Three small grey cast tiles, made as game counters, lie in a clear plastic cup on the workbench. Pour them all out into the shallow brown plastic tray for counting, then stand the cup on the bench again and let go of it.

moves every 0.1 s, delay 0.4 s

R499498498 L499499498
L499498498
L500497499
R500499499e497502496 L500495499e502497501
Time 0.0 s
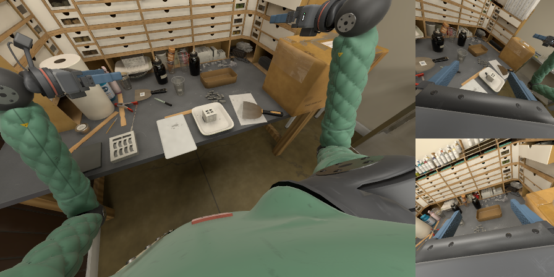C553 R566535406460524588592508539110e638632327 L425556355560526576580478444110e382658267

Re496502494 L499493499e502495499
Re496501493 L499491498e501492499
Re496501492 L499490498e501492500
Re495500491 L500488498e501490501
Re495500490 L500486499e501488500
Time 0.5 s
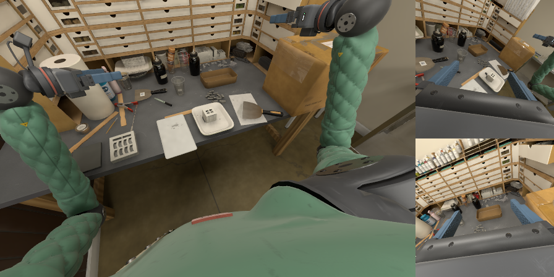C553 R566536406460525588592509539110e637633326 L425556355560526576580478444110e382657267

R499499498e494500488 L499484499e501486500
R499499498e493499487 L499483498e501485500
Re493499485 L499481498e502483500
Re493498484 L500480498e501482500
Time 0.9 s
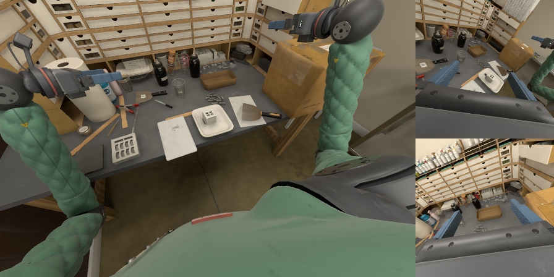C553 R567540406460525588592509539110e636636322 L425556355560526576580478444110e382657267

Re492497483 L499479499e501480500
Re492497482 L499478499e501480500
Re491496481 L499477499e501479501
Re492495481 L500476498e501478501
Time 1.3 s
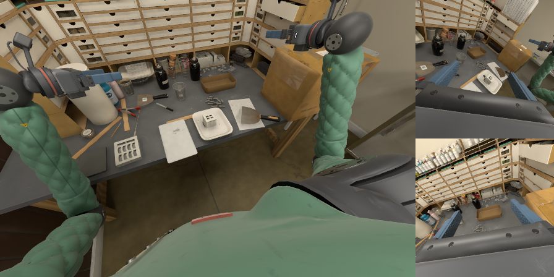C553 R566546406460525588591509539110e634642318 L425556355560526576580478444110e382658267

Re492494481 L500476498e501478501
Re492494481 L499476498e501478501
Re491493480 L499475499e500477502
Re491493480 L499475499e500477502
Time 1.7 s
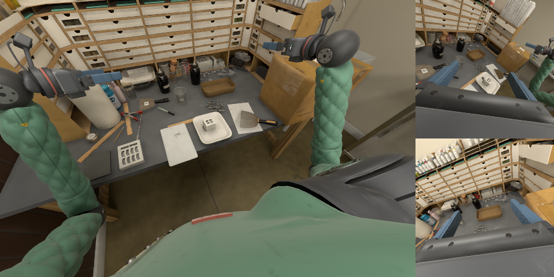C553 R566554406460524588591509539110e631649311 L425556355560526576580478444110e382658267

Re491491480 L500474498e500477502
Re492491480 L500475498e501477501
Re492490480 L499475498e501477501
Re492489480 L499475499e501477501
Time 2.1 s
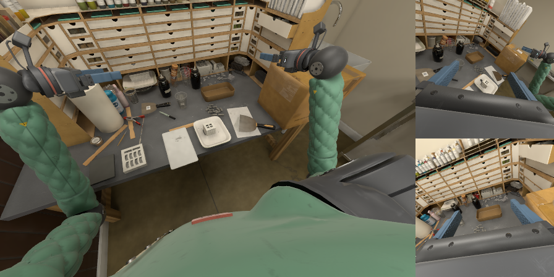C553 R566564406460525588591509539110e628655302 L425556355560526576580478444110e382658267

Re492489481 L499477498e501479500
Re492488482 L499477498e501479500
Re492487482 L499478498e502479499
Re492486482 L500479499e502480498
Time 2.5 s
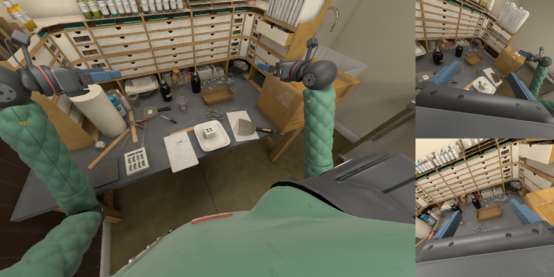C553 R567573406460524588592509539110e625661293 L425555355560526576580478444110e381657268

Re492486483 L500481499e503481497
Re492486484 L499481498e503482497
Re493488487 L499482498e502484498
Re495489490 L499484498e501486500
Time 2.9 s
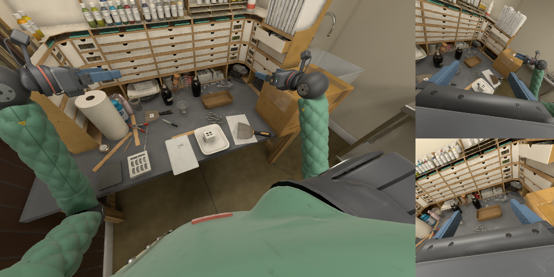C553 R567582406460525588592509539110e622665284 L425555355560526576580478444110e381657268

Re496491493 L499486499e501488501
Re496492495 L499487499e501489501
R499497498e496493496 L500489498e501491500
Re497494498 L500491498e500493500
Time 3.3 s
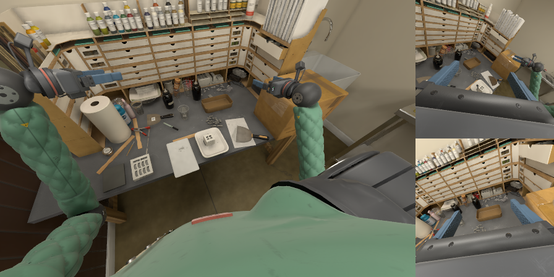C553 R567591406460525588592509539110e619668276 L426556355560526576580478444110e382658267

L499493498e500495500
L499495498
hold
R500498499
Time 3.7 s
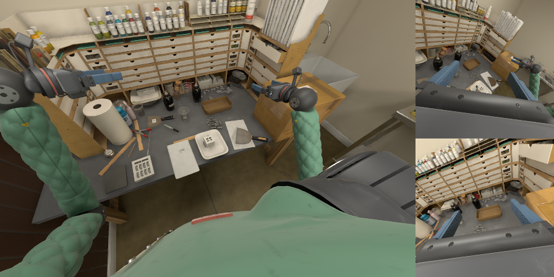C553 R566596406460525588592509539110e618669271 L426557355560526576580478444110e382658266

hold
hold
hold
R494499500
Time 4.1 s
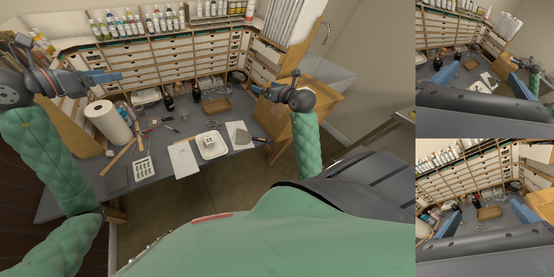C553 R566597406460525588592509539110e618670271 L426556355560526576580478444110e382658267

R487500502
R476504506500499499500
R465508510499498499500
R454514514498496498500
R446518515498494497500
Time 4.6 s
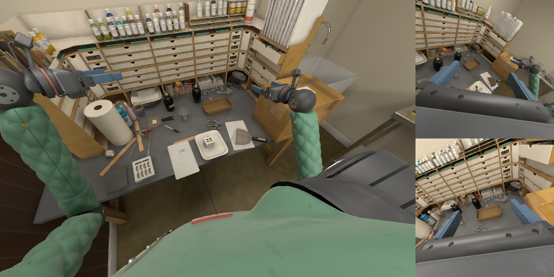C553 R565597406460525588592509539110e616670272 L426556355560526576580478444110e382658267

R443523515497492495500
R442527514496491494500
R444530514495489494500
R446532513494488493500
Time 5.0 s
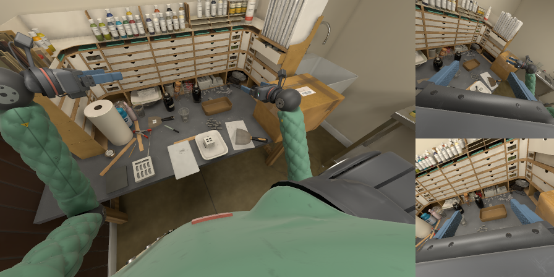C553 R553601410458526587591508542110e611672278 L426556355560526576580478444110e382658267

R447535512494487492500
R448537512494486492500
R450538511493486492500
R451539511493485492500
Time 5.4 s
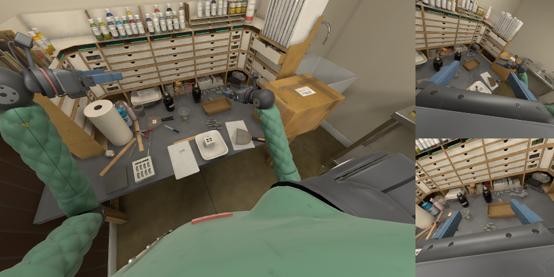C553 R530612417450534579585503552110e605673287 L426556355560526576580478444110e382658267

R452541511493485492500
R455541511493486492500
R455543510494486492500e478492532
R456544510494487492500e473493530
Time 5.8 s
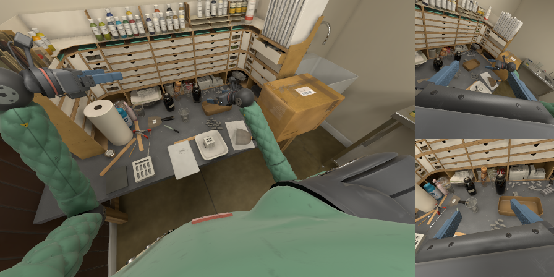C553 R505630423440549563572499569110e601669303 L426556355560526576580478444110e382658267

R457543510494489493500e470495528
R459542512495490494500e468496526
R464537511
R471530510499497498500
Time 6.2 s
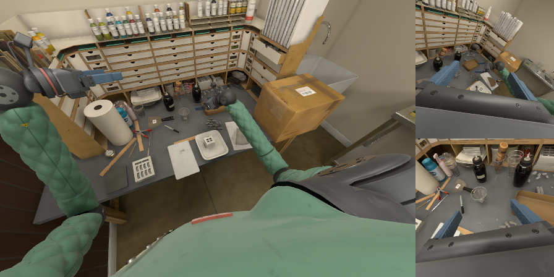C553 R488646427435559548559499581110e597667312 L426556354560526576580478444110e382658266

R480520506
R489510504
R495504501
R499500500
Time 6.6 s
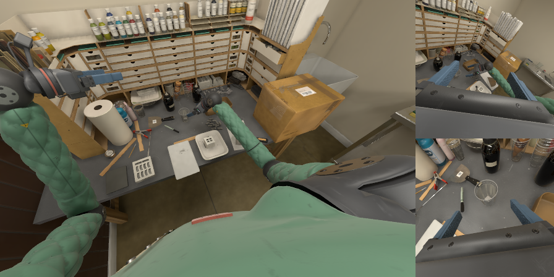C553 R472664432435567535547500588110e586665321 L426557354560526576580478444110e383658266

hold
hold
R500498499
hold
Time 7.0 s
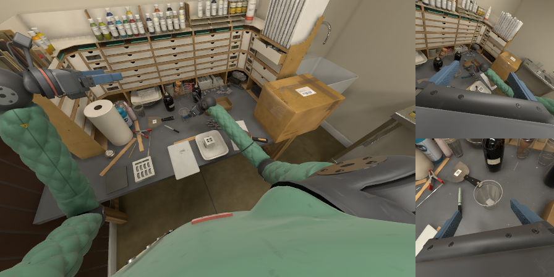C553 R466671434435568534546500589110e581666322 L426556354560526576580478444110e383658266

hold
R500498499
R500497499
hold
R500497498
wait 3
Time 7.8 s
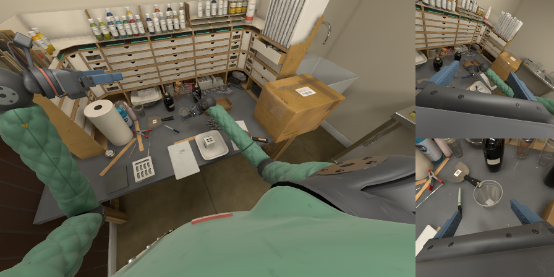C553 R466671434435568534547500589110e581666322 L426556354560526576580478444110e383658266

R499503502
R497509505
R493517509
R489523512500500500485
R487525513
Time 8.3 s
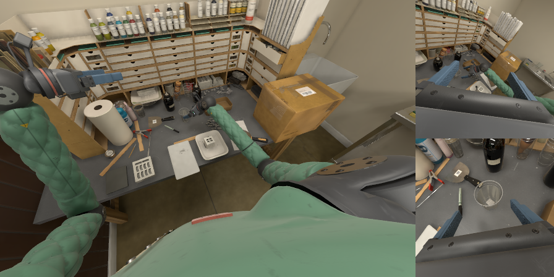C553 R466670434435568534547500589110e581666322 L426556354560526576580478444110e383658266

R487525511500500500471e478500506
R486522509
R486519507501500500488
R490514506501500500500
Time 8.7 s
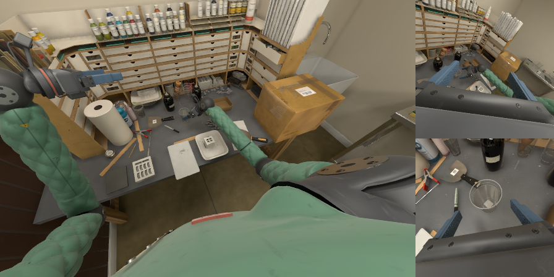C553 R463677438435568534546500589110e577666324 L426556354560526576580478444110e383658266

R492511503
hold
hold
R501499500
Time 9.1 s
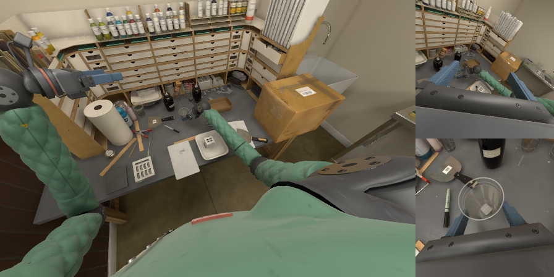C553 R457688442435568534546500589075e570666325 L426556354560526576580478444110e383658266

R501499500500500500495
hold
hold
R500498499
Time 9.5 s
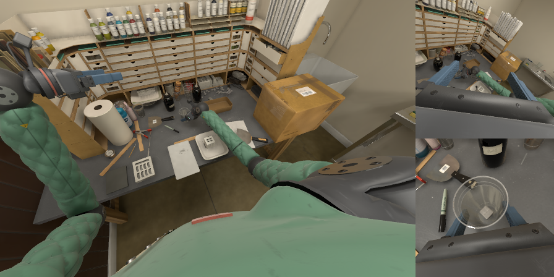C553 R455690443435568534546500589075e569666325 L426556354560526576580478444110e383658266

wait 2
R501498499500500500497
R501498499500500500496
hold
R500499499500500500497
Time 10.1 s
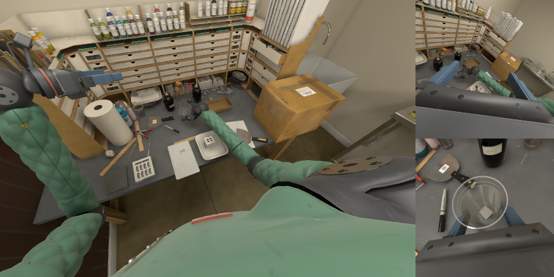C553 R455690444435568534546500589070e569666325 L426556354560526576580478444110e383658266

hold
hold
R500496499
R501491499
R503482501
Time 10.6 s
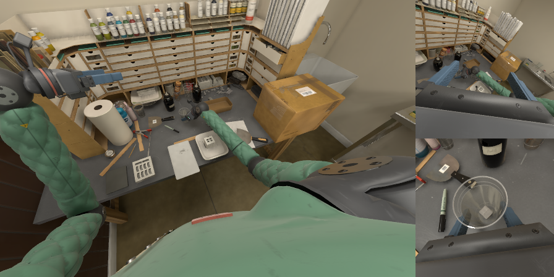C553 R455690444435568534546500589065e569666325 L426556354560526576580478444110e383658266

R506472503500500500497
R513464509500500501496e502491514
R524462517500500501508e506488517
R535468525500500500500e512485520
R543478531e515483521
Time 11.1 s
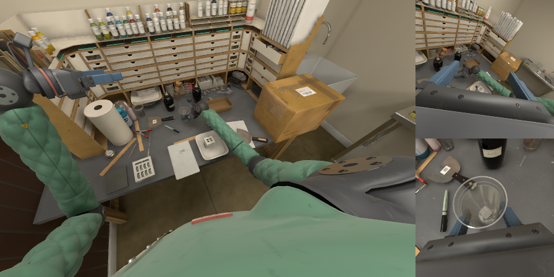C553 R456687444435568534546500589065e569665326 L426557354560526576580478444110e383658266

R547488534e515483519
R548494534e514484518
R548498534500501500500e513484517
R547500534e510484517
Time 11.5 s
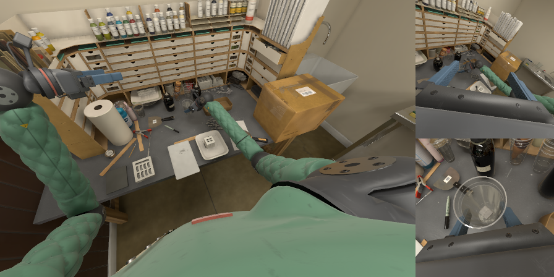C553 R465674451435568534546500589064e574661332 L426556354560526576580478444110e383658266

R544501531e507484516
R535503524e502487514
R526501518
R518500512
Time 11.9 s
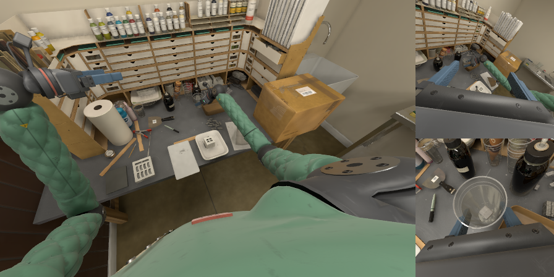C553 R486671467435568534547501588064e583653339 L426556354560526576580478444110e383658266

R508500505
hold
R500498499
hold
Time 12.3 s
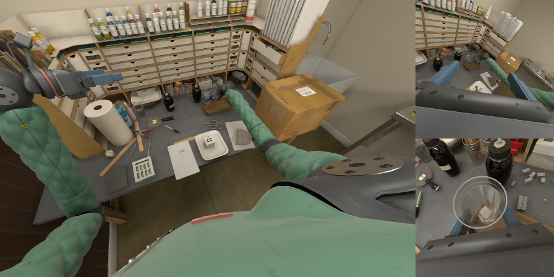C553 R499672476435568534547501588064e585650342 L426557354560526576580478444110e383658265

hold
hold
hold
R498498498
hold
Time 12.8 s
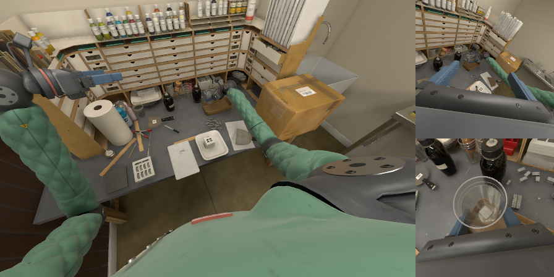C553 R501673478435568534547500588064e586649343 L426557354560526576580478444110e383658265

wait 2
R499498498498502502500
R499498498494504504500
R499498498487508508500
R499497498481511511500
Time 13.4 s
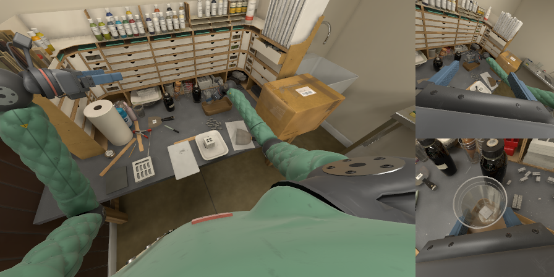C553 R501673478435568534547500588064e586649343 L426557354560526576580478444110e383658265

R498498497475514515500
R498498497472517517500e476501506
R498499497470518518500
R497499497471517517500
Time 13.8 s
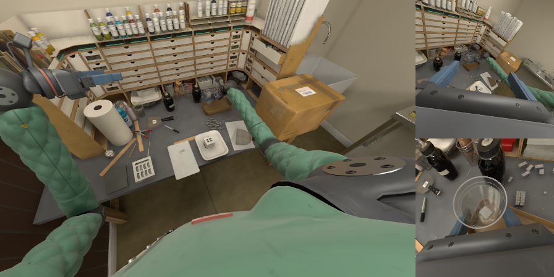C553 R501673478431566530555520581064e583650343 L426557354560526576580478444110e383658265

R497498498471517518500
R498498498471517517500e478502502
R498498498471518518500
R498497498471518518500
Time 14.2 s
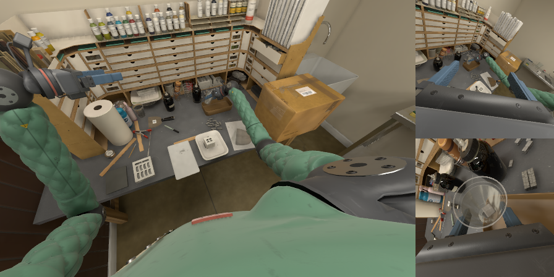C553 R500673477423560522561558554064e578651343 L426557354560526576580478444110e383658265

R498496499471518518500
R499496500471517517500
R499497500472516516500e481503499
R499497500476514515500
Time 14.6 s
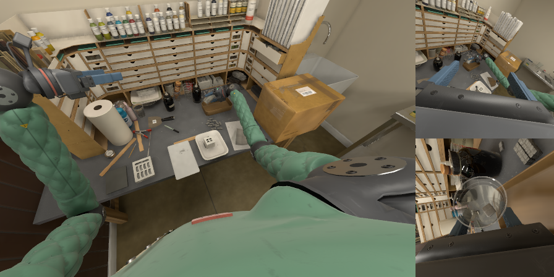C553 R499673477414548519550586508064e572653342 L426556354560526576580478444110e383658265

R499496499479513513500
R499495499481511511500
R500493500483510510500
R500493500486509509500
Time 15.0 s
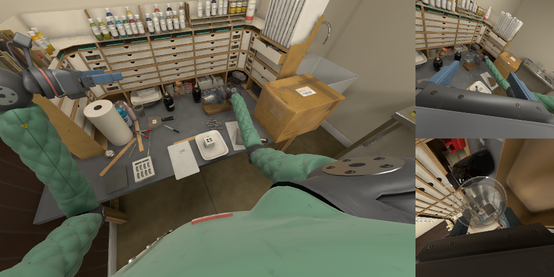C553 R499672477409535523525589462064e566656339 L426556354560526576580478444110e383658266

R500493500487508508500
R499493500488507508500e487501500
R500492500488507508500e487500500
R499492499488508508500
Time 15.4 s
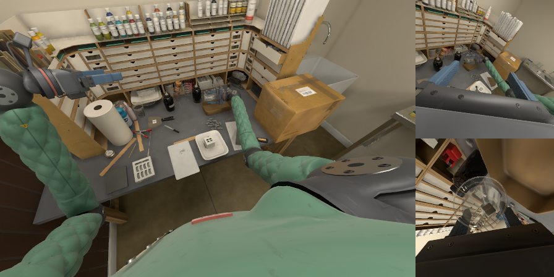C553 R499671478408528529504578437064e563659336 L426556354560526576580478444110e383658266

R500491499488508507500
R500491500487507507500
R501491500488507508500
R500492500488507508500
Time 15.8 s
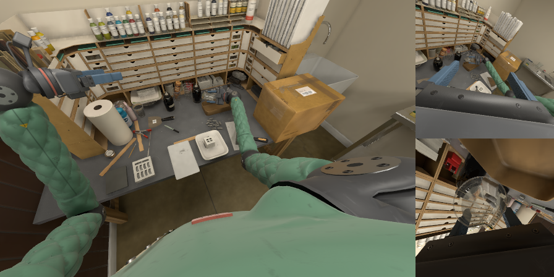C553 R499669478409523535486563424064e559662332 L426556354560526576580478444110e383658266

R500494500488507507500
R500494500488507507500
R501496499490506506500
R500496499492505505500
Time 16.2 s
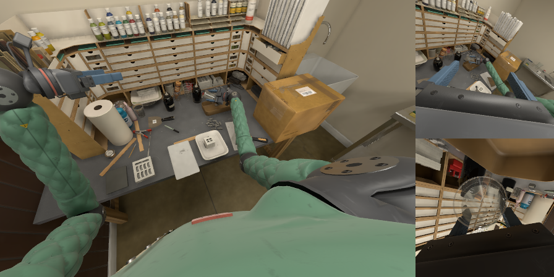C553 R499666478411520540474549417064e557663330 L426556354560526576580478444110e383658266

R500497499e491498503
R500498499499501501500e493497505
R500498499
hold
